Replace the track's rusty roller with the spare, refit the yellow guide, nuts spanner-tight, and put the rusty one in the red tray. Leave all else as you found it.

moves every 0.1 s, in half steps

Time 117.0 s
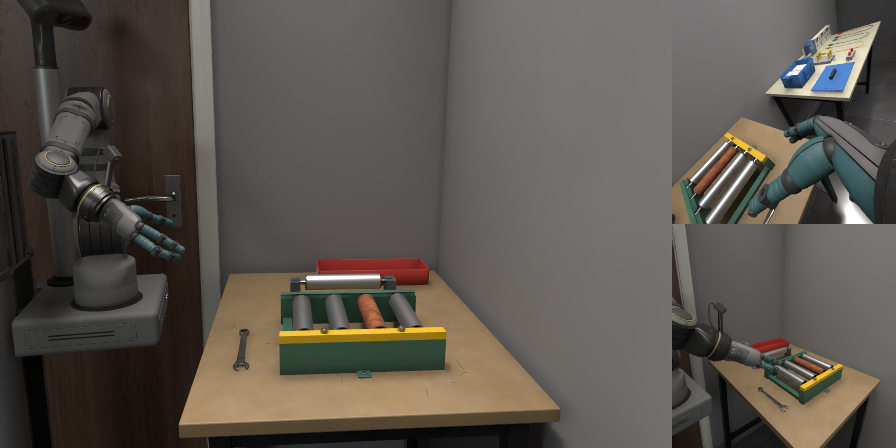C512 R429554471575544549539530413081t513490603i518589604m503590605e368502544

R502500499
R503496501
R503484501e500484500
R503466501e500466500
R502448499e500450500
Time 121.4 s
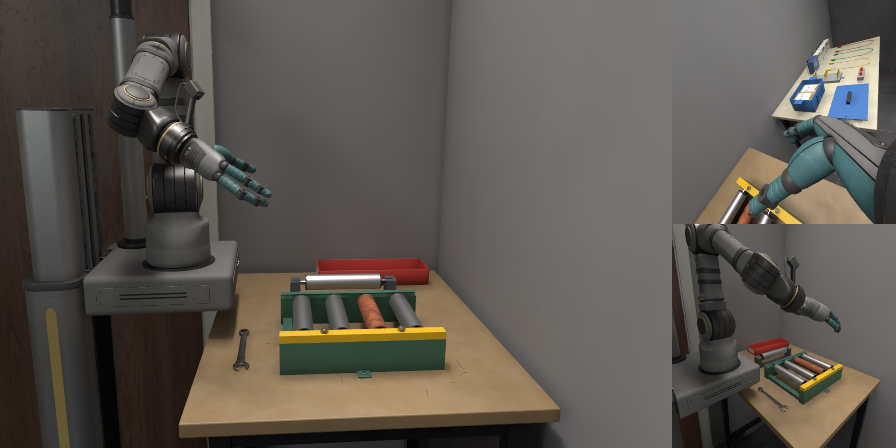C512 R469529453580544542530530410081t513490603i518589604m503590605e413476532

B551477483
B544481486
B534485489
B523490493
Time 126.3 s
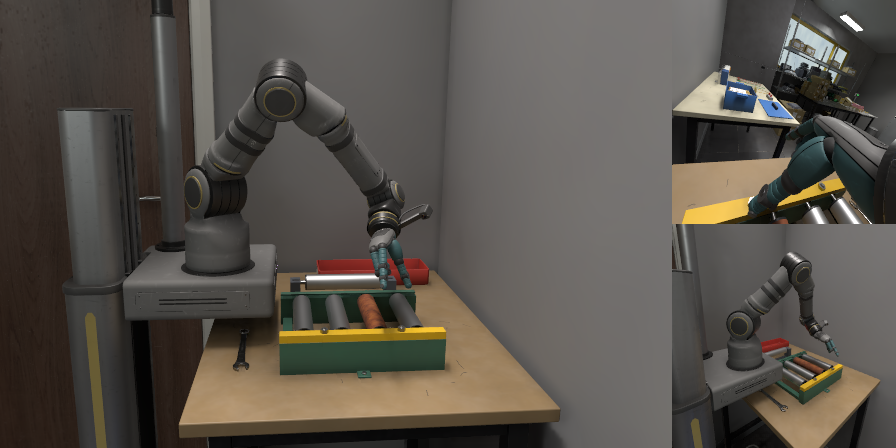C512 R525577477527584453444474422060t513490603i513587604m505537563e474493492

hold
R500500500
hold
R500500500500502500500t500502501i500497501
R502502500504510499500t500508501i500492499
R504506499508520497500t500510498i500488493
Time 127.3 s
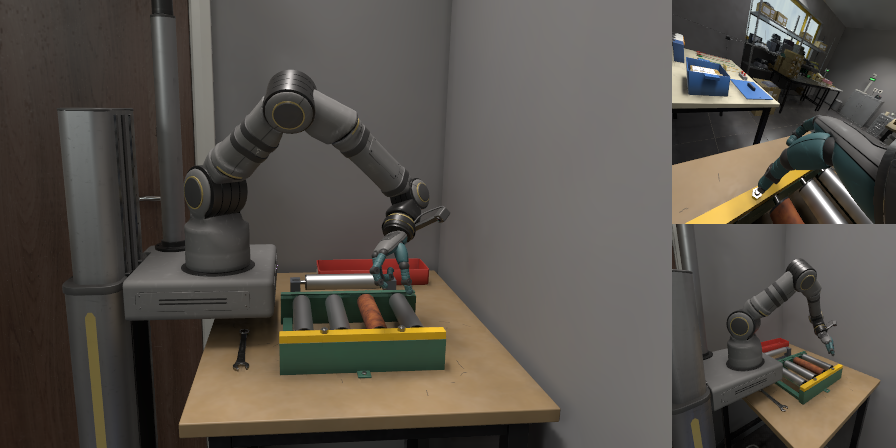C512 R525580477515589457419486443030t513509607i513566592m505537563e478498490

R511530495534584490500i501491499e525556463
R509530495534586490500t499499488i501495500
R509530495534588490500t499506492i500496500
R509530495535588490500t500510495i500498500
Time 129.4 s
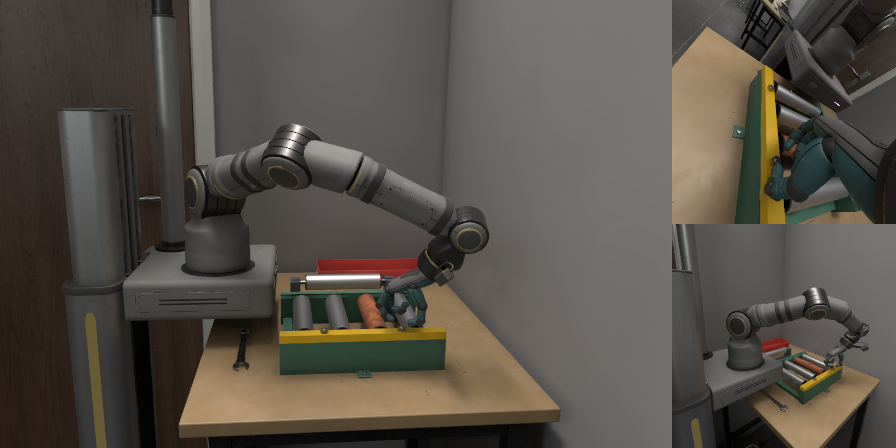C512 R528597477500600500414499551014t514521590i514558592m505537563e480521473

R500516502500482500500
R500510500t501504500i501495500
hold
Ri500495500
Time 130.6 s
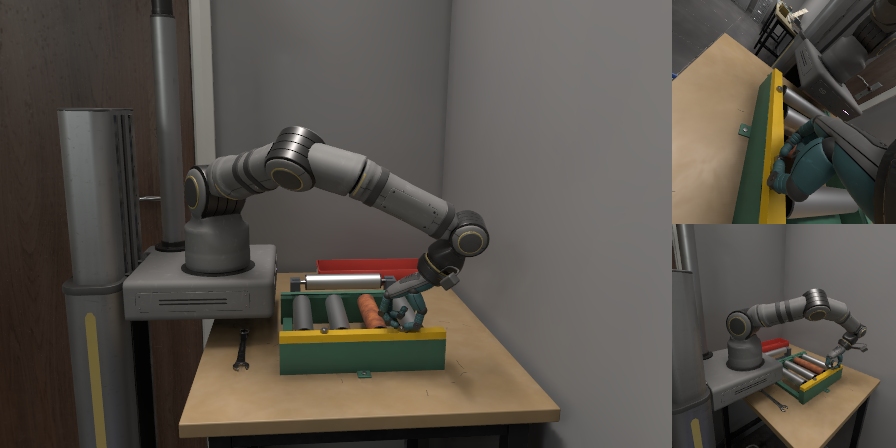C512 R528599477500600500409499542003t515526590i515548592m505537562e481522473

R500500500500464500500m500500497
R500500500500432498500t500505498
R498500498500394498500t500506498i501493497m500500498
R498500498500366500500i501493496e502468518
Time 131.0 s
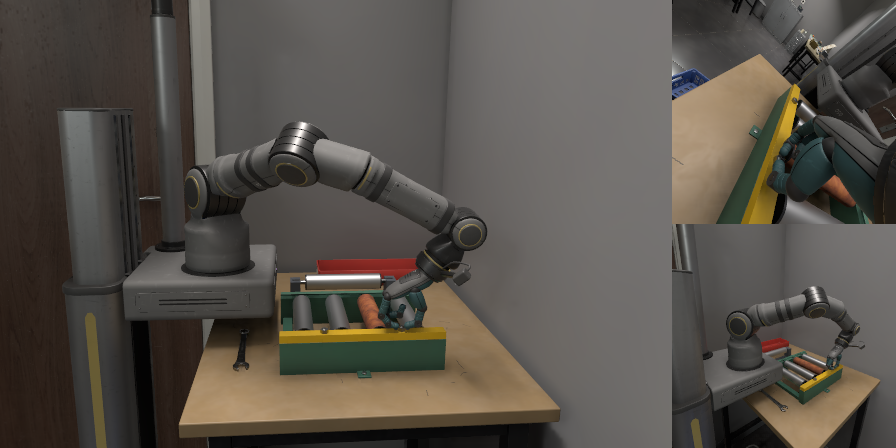C512 R527598477501600500400501504003t515526590i516548592m505537559e482520476

R498500498498348500500t500507497i501492496m500500498
R500500498498342500500
R500500498500340500500t500509496i501491495
R500500498500340502500e451434502
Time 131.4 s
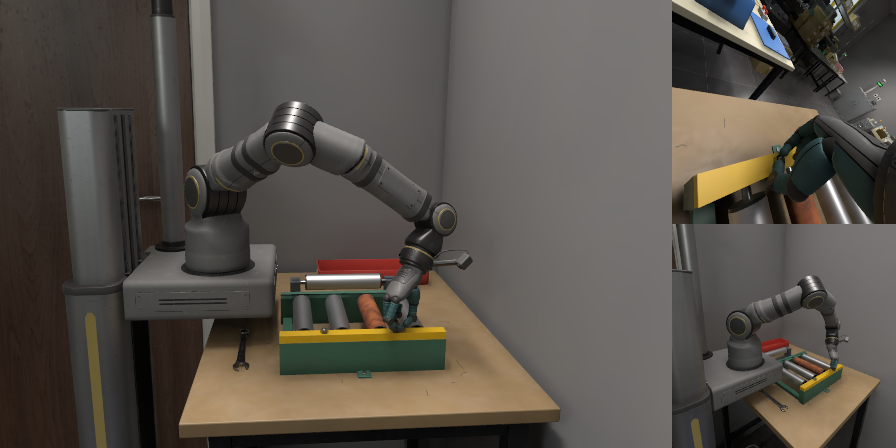C512 R528598476501600500432501427003t515526590i515547592m505537558e480512478

R500500498500340502500t501510495i502490494m500500499
R500500498500340502500
R500500498500340502500t501512495i502489494m500500499e412436493
R500500498500340500500
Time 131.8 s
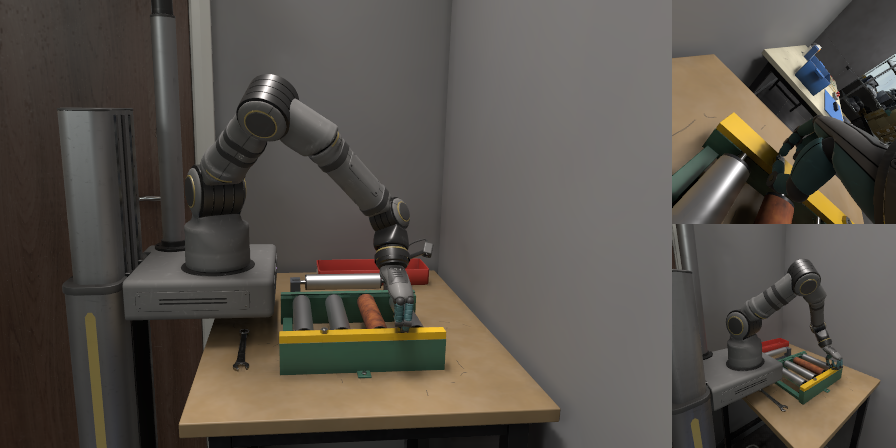C512 R528598476500600500502500400003t515526590i516547592m505537557e469501478

R500500500500340500500t501513494i501488493m500500499e398452491
R500502500500340500500
R500502500500342502500t502515493i499489492m500500499e413476489
R498502500500342502500
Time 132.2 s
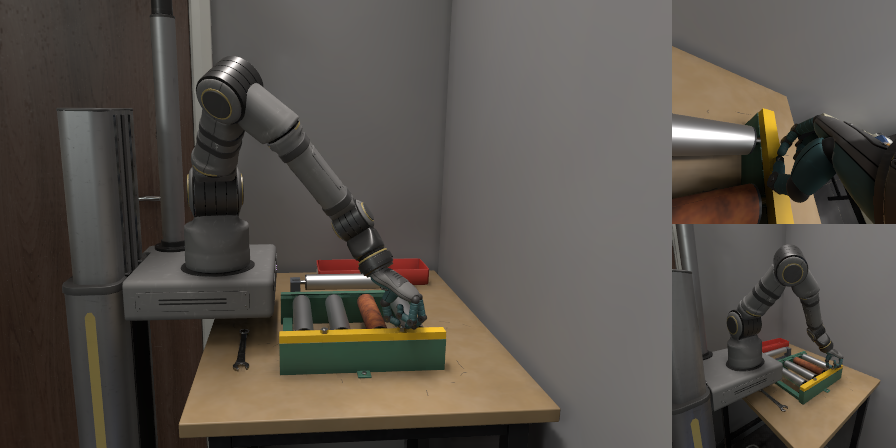C512 R529598476500600500585500447003t514526591i518546592m505537556e454494476

R498502500500340500500
R498502498500340498500t503515492i501487491m500500499
R498502498500340498500
R498502498500340500500t503517491i502486491m500501499
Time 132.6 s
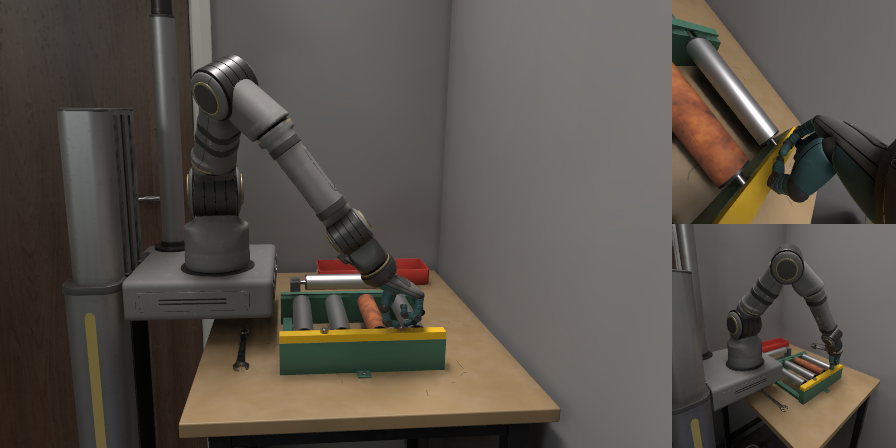C512 R529598477501600500595499532003t514526591i516547592m505537555e452493477

R498502498500342502500
R498502498500342502500t503518490i503485490m500501499
R498502498500342502500
R499504496500340502500t503519489i504484489m500500499
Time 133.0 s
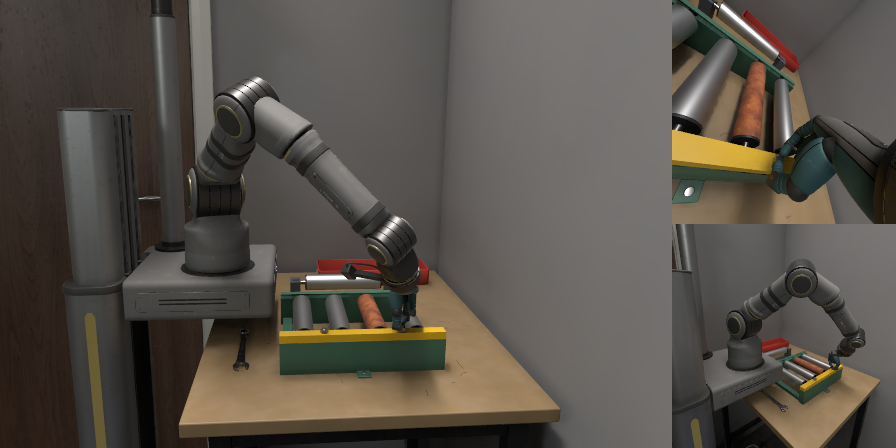C512 R528598477501600500536500593004t515526591i515547592m505538554e462502472

R499504496500340502500
R499504496498342502500
R499504496498342502500
R501504496500370502500t501510495i502491495
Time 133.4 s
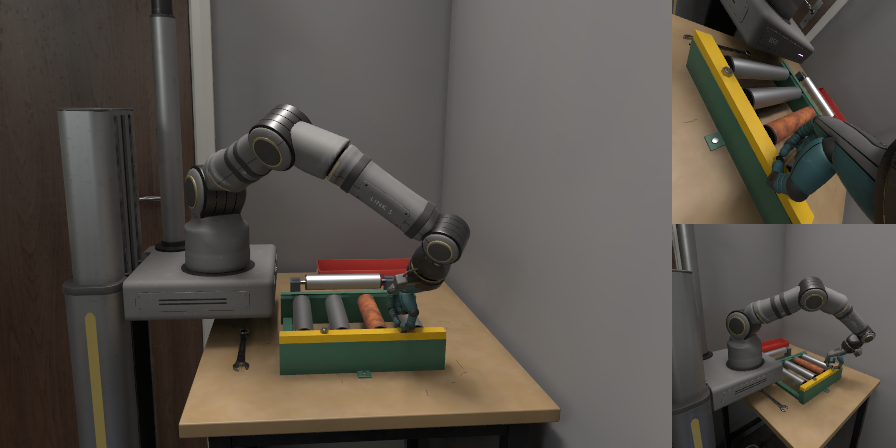C512 R528598477501600500451501587004t515526591i515547592m505538553e475513473

R502504496500416502500t501500500i500499500
Rt500499500i500501500
R502504498500490500500t500498500i499502500
R502502498500514500500t500497500i500503500
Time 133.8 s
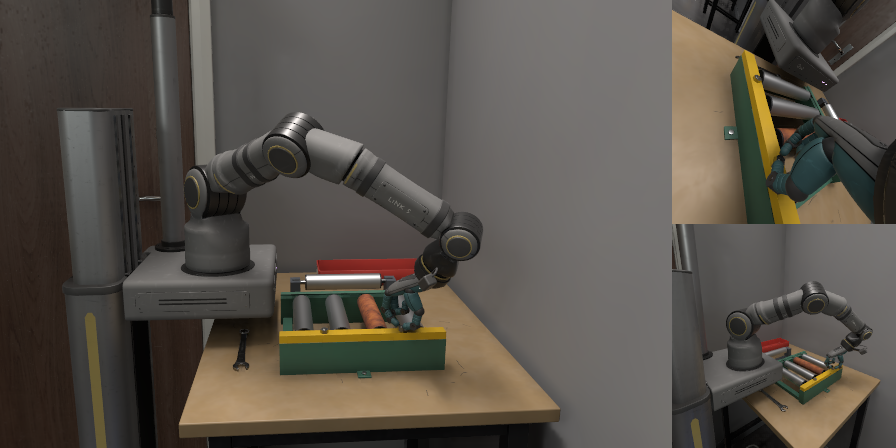C512 R528598477500600500430500572005t515525591i515549592m505538553e481516476

R502502498500538500500t500496500i500503500
R504500499500570500500t499492501i498511500m500499503
R504500499500602500500t499495500i499509500m500499506
R502498498500628498500t499499500m500499506
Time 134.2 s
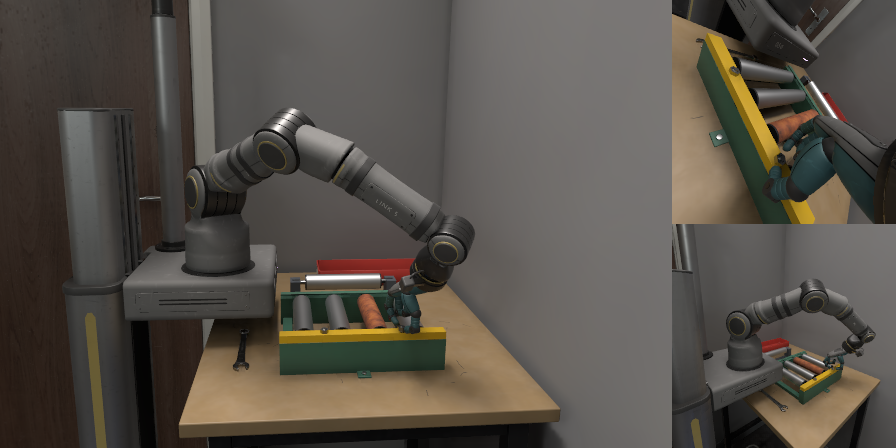C512 R528598477500600500455500589015t515519592i514557592m505537556e477514473

R502498498500642498500t500501499i500502500m500500505
R501498496502648498500m500500504
R501498496502650500500t500501499
R501498496502652500500
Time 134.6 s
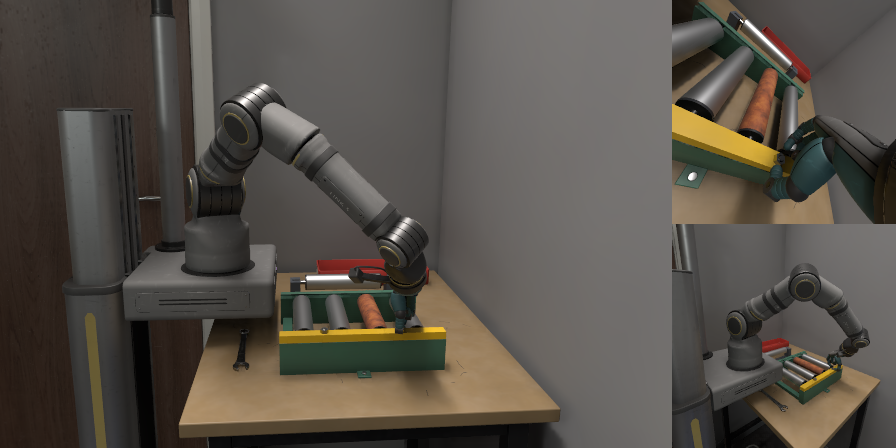C512 R529598476500600500541500591015t514520590i514559592m505536562e464504471

R501498496502652500500
R501500496500650500500
R499500496500650500500
R497502496500648500500
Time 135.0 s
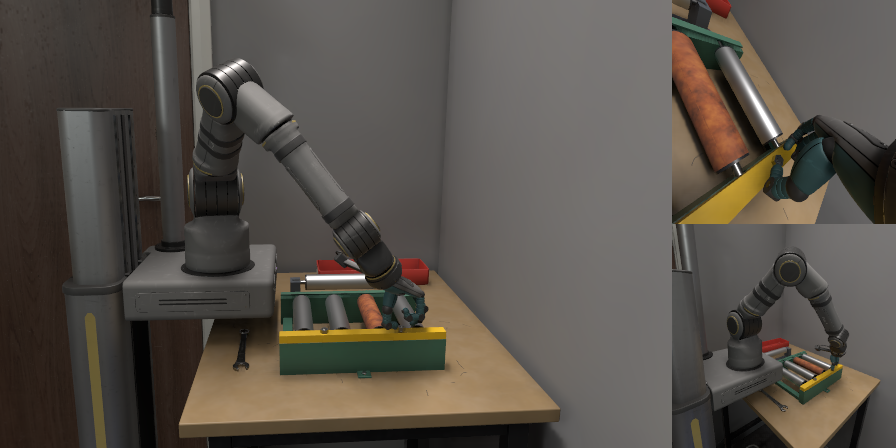C512 R529598476500600501595499531014t514521590i514559592m505537562e454494476

R493502495500650502500
R493502495500648502500
R493500495498648502500e517512492
R494500497498648500500e549520496
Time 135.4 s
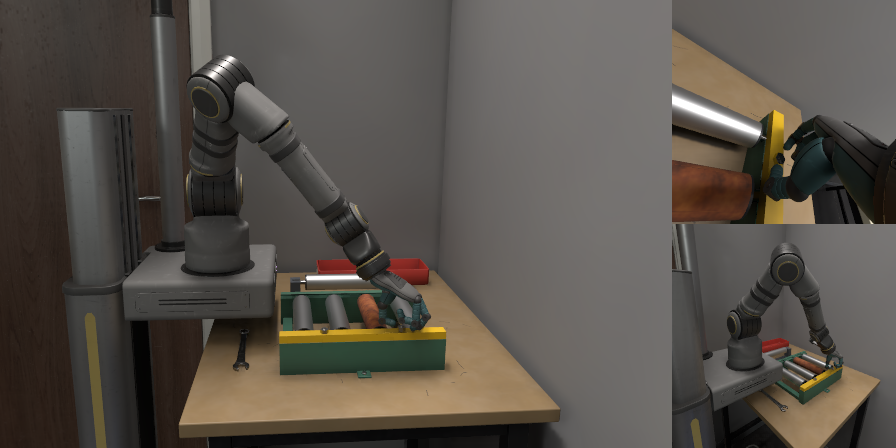C512 R528598476500600501587501451014t514521590i514559592m505537562e451494476

R496498499498650500500
R498498500498650500500e590536505
R500498502498650502500
R499500504498648502500
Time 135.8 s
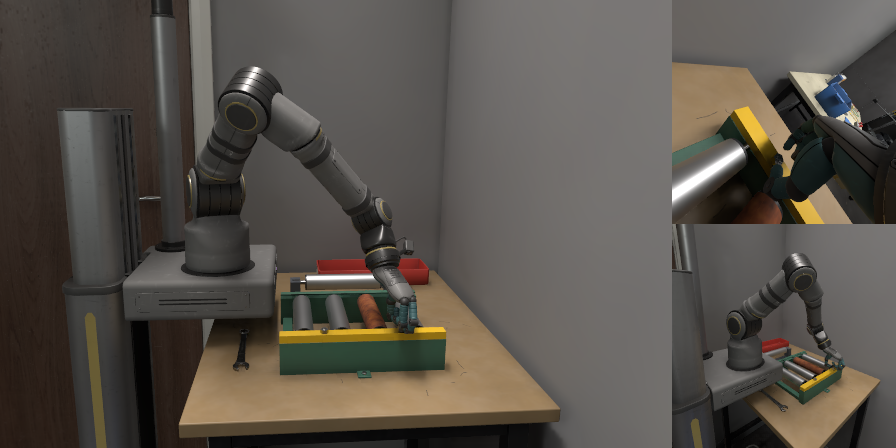C512 R527598475501600501523501403014t514521590i514559592m505537562e463498476

R499500504498648504500e592562508
R499500506500648502500
R501500504500650502500
R501500504500650502500
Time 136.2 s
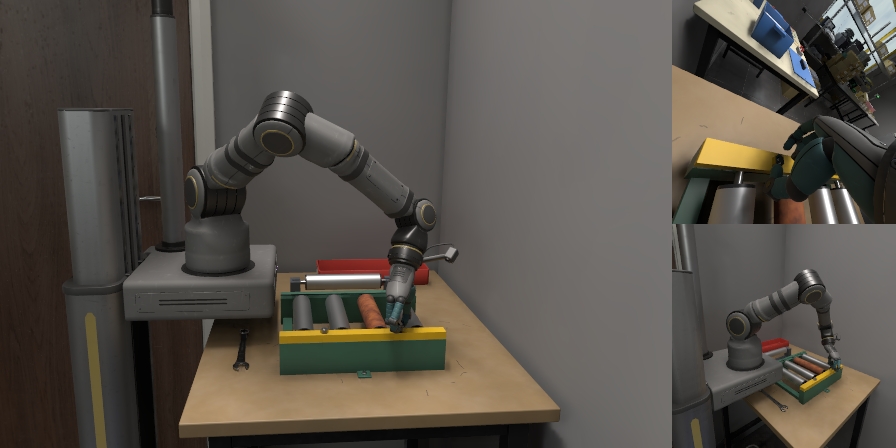C512 R527598476501600500444501417014t514521590i514559592m505537562e476508477

R501500504500648502500e549566498
R501500504500648502500
R501500504500648502500
R502500502500648502500
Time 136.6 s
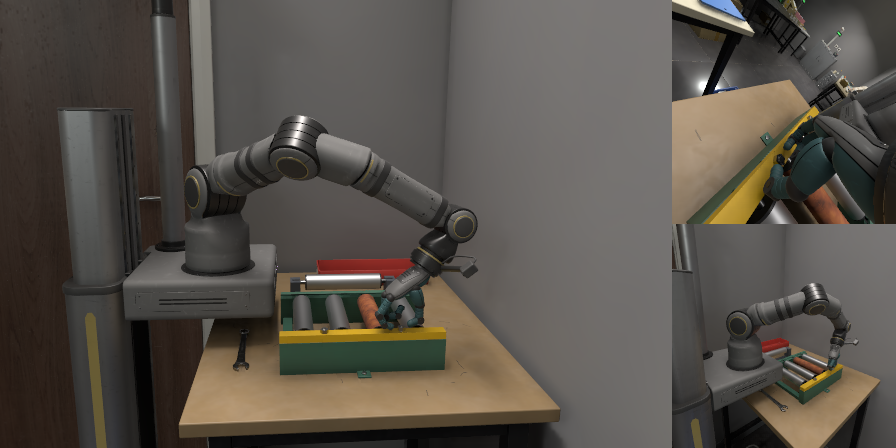C512 R527598477500600500403500474014t514521590i514559592m505537562e482517477

R502500502500648500500
R502500500500648500500
R504500501500648500500e452526448
R504498499502624500500e445526445
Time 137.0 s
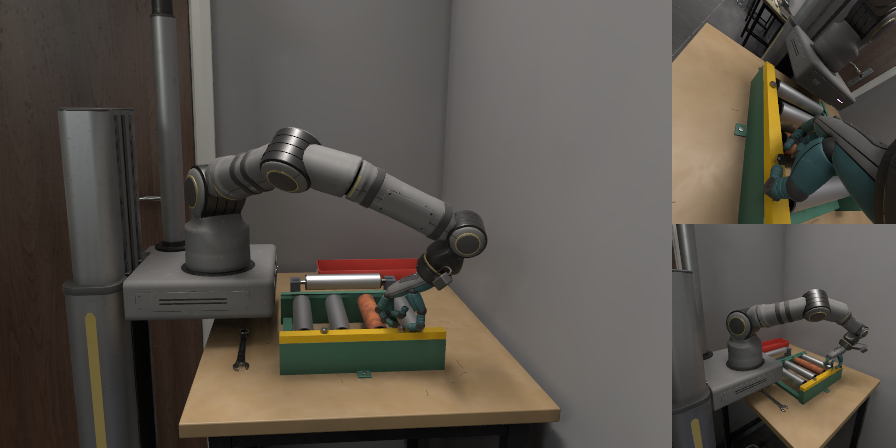C512 R528599477500600499421501561014t514521590i514559592m505537562e480522472

R502498498502582500500
hold
hold
hold
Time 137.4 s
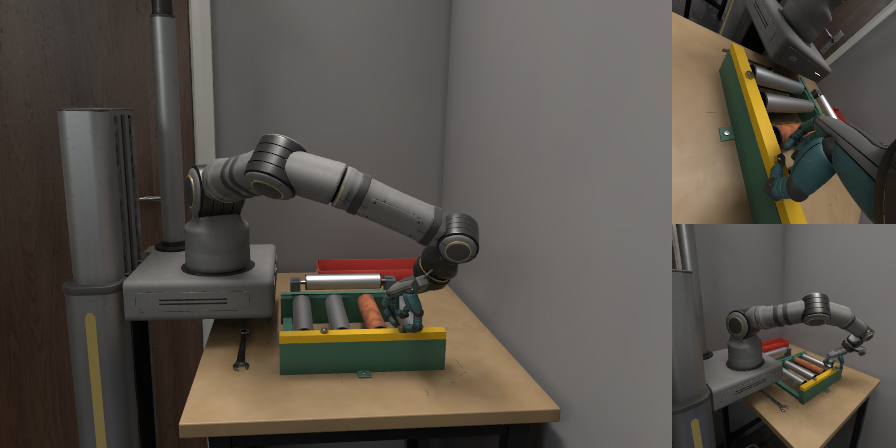C512 R528598477500600500439500579014t514521590i514559592m505537562e474524466

hold
R500500500500502500500t500502500i500497499
R500500502500506500500t500504500i500495500e495508493
Rt500504500i500495500e493512491
R500500500500502500500t500503500i500495500
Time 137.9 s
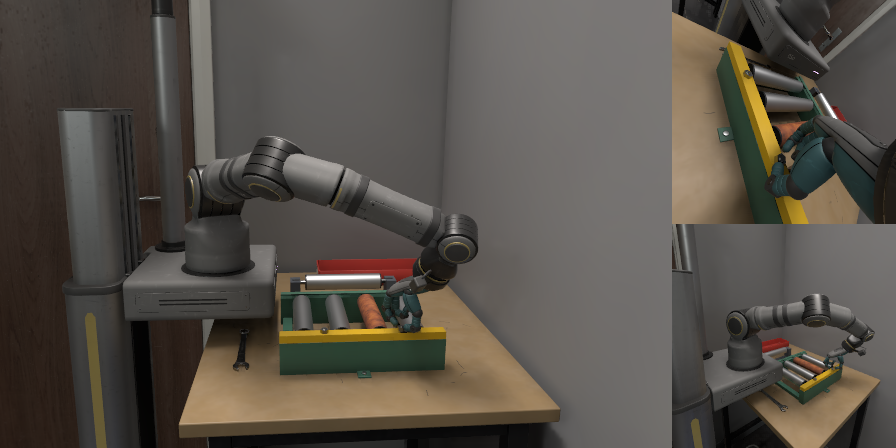C512 R528598477500600500441500581010t514523590i514555592m505537562e473525466

R500500500500498500500t500502500i501495500
R500500500500496500500t500502500i501495500
R502500500500494500500t500502500i501495500
Rt500503500i500495500
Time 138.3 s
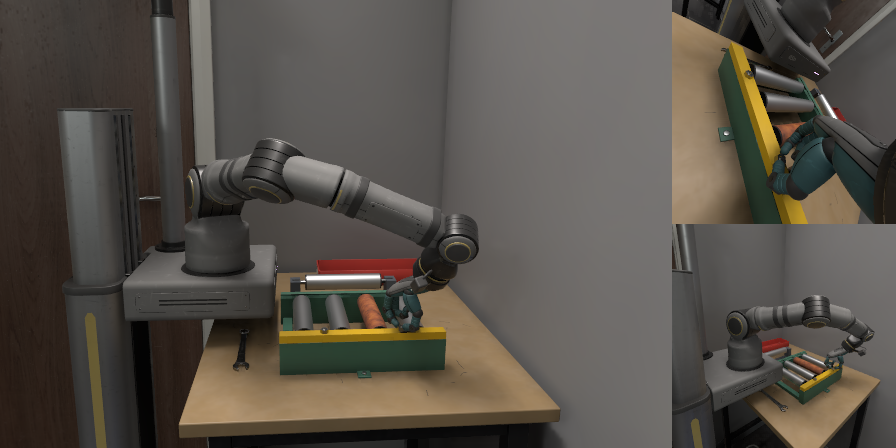C512 R528598477500600500440500580004t515526590i515550592m505537562e473526465

R502498500500496500500t500503500i500499500
R500498500500492500500t500498500i500499499
R500500500500474500500t501505497i502493495m500500499
R500500500500450500500t500502498i501494497m500500498
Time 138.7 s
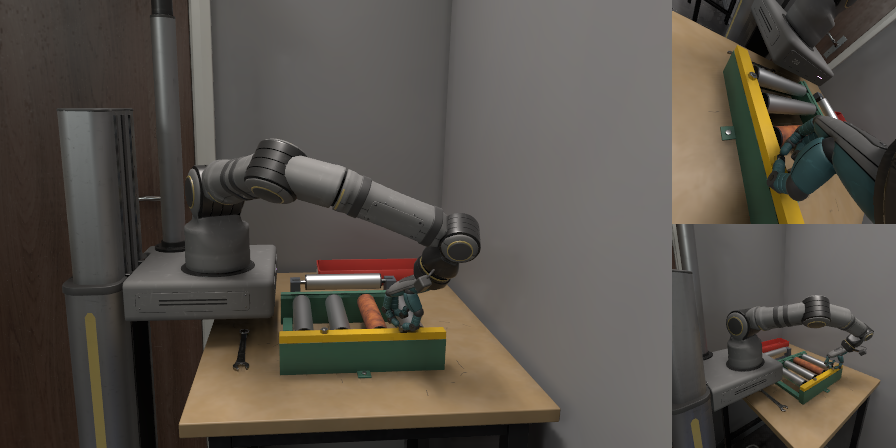C512 R528598477500600500436500577003t515527590i516549592m505537562e474526466

R500500500500414500500
R498500500500384500500t500503499m500500498
R498500500500364500500t500504498m500500498
R498500500498354500500t500505498i501494497
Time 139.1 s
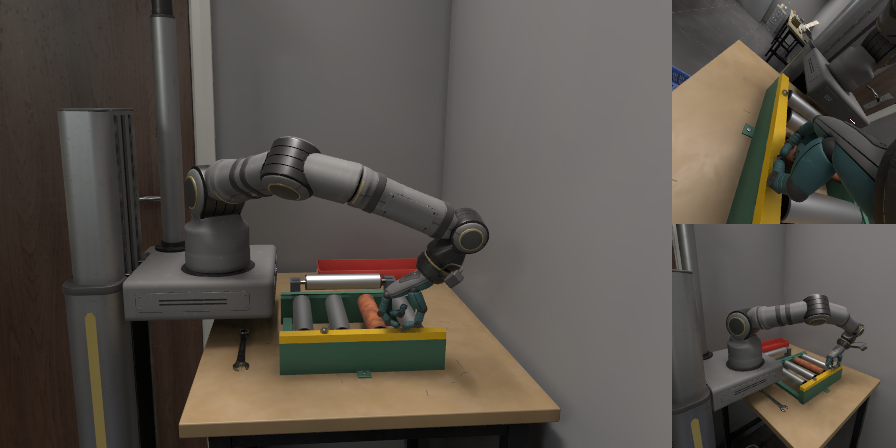C512 R528598477501600500403501523003t515526590i515548591m505537559e480525471

R498500498498350502500t500507498i501493497m500500498
R500500498500350502500
R500500498500350502500t501508497i502492497
R500500498500350502500t501509496i502491496m500500499e468446500
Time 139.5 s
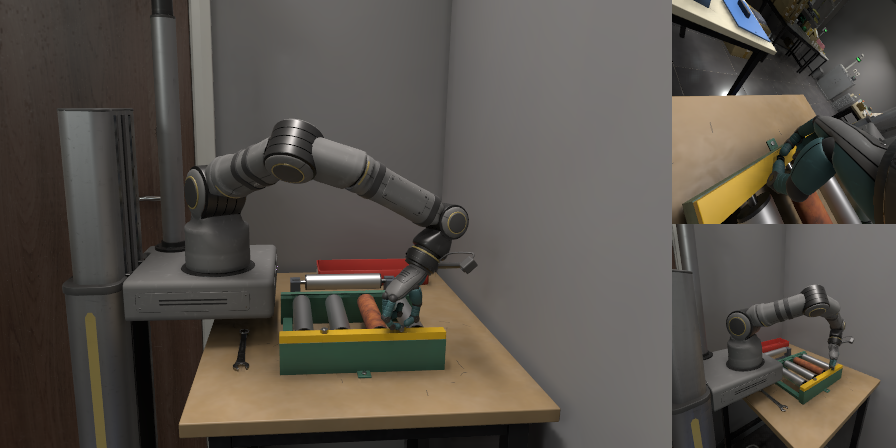C512 R527598476500600500417500444003t515526590i516548592m505537558e480519474

R500500498500350500500
R500502498500350500500t501510495i501491494m500500499
R500502498500350500500e427440485
R500502498500350502500t502511495i500490494m500500499
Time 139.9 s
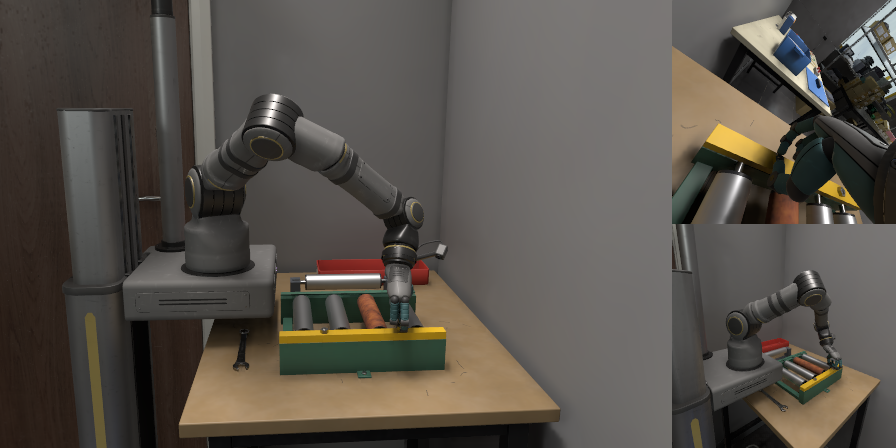C512 R528598476501600500475500403003t514526590i519547591m505537557e472509473

R500502498500350502500e406450482
R500502500500350502500t502513494i499490494
R500502500500350500500e393464484
R498502500500350500500t502514493i501488493m500501499
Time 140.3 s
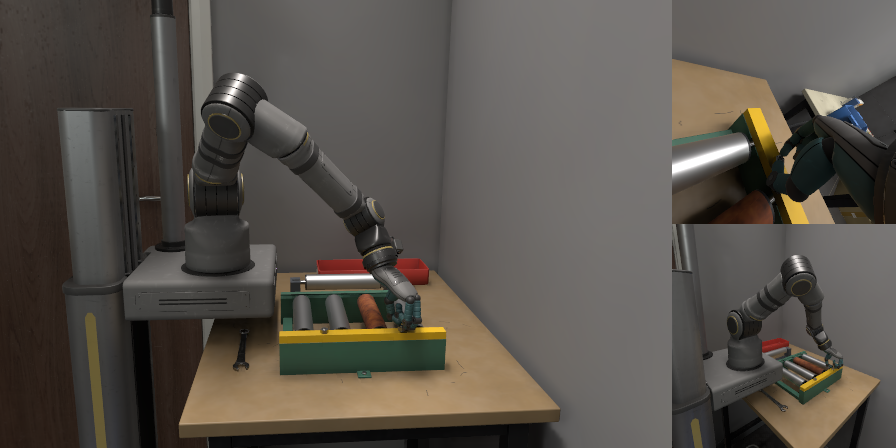C512 R528598476500600500563500422003t515526591i515547592m505537556e457501471

R498502500500350500500e414476497
R498506502500352502500t502515492i503487492m500501498
R498506502500354500500
R500502500500356498500t502516491i502485491e562454568
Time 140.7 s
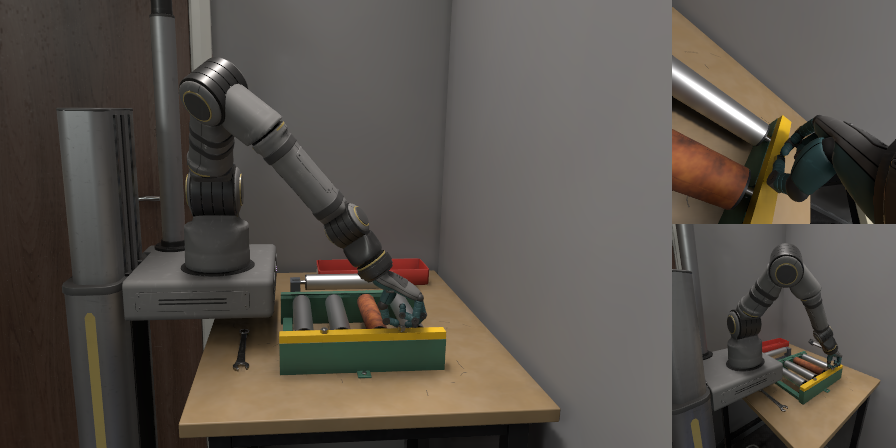C512 R528598476499600500600501493004t515527590i515549591m505538554e448495474

R502500498501356496500
R502500500500354498500
R498502500500352502500t502518490i503484490m500500499
R498502500499350504500
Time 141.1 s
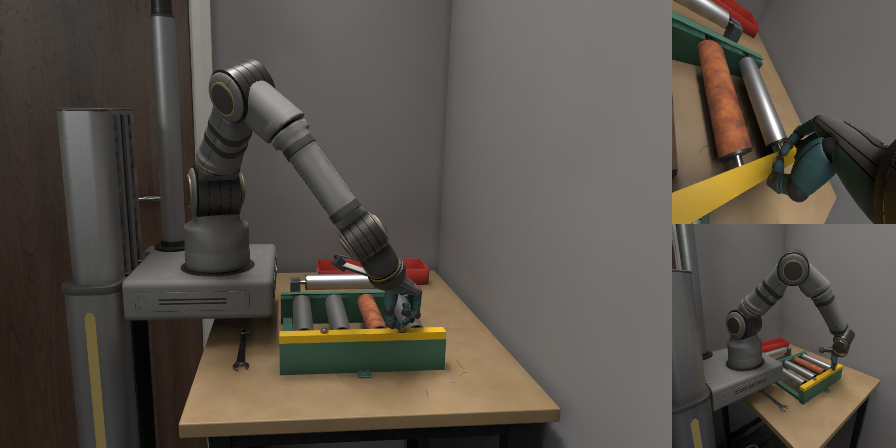C512 R529598477502600500581499559004t515526591i516547592m505538554e459494478

R498502498499350504500
R498502498500352502500
R498502498500352500500
R498504498498352500500
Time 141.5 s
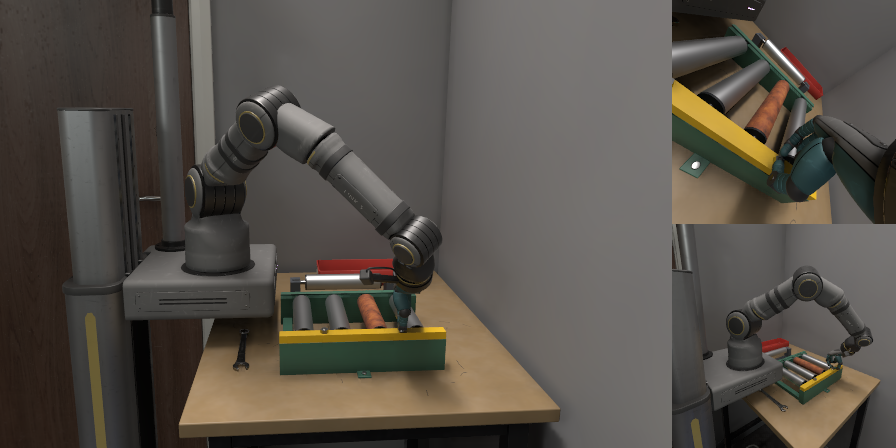C512 R528598477500600500511500599004t515526591i515547592m505538553e470505475

R498504498498352500500
R500504498498358502500t502515492i503487491
R500502498500394502500t501506497i501494497
Rt500499500i500501500
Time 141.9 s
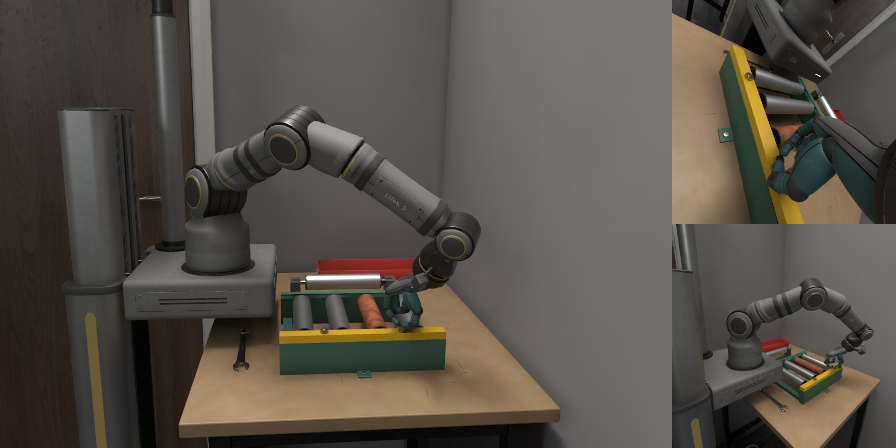C512 R528598477500600500435500576004t515526591i515547592m505538553e481513478

R502502498500478500500
R502502498500500500500t500498500i500502500
R504502501500522500500t500497500i499503500
R504502501500546500500t500494500i499507500m500500501
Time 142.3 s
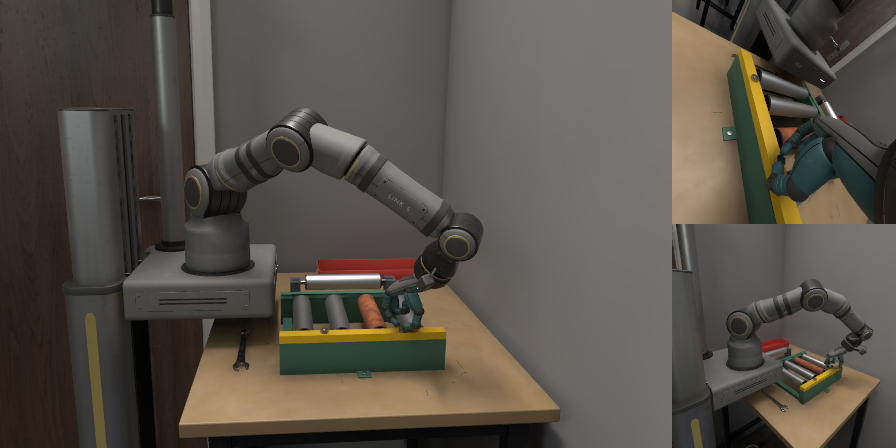C512 R528598477500600500435500576007t515524591i515550592m505538553e482514478

R504500501500582500500t500493501i499511500m500499504
R504500499500614498500t499497500i499508500m500498506
R502498498500636498500m500499506
R502498496500646498500t500501499m500500505
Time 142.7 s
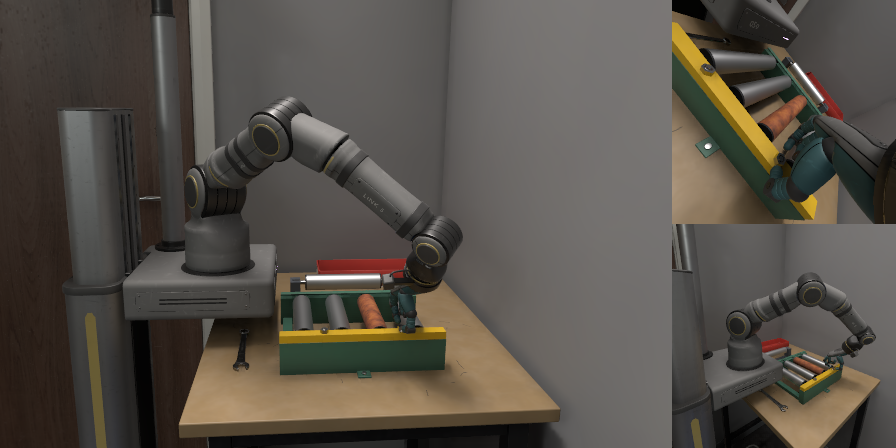C512 R528598477500600500489501599015t514520591i514559592m505536559e475509475

R501498496502650500500
R501498496502650500500i500499500m500500502e429428517
R501500496502650500500
R501500496500650500500m500500501
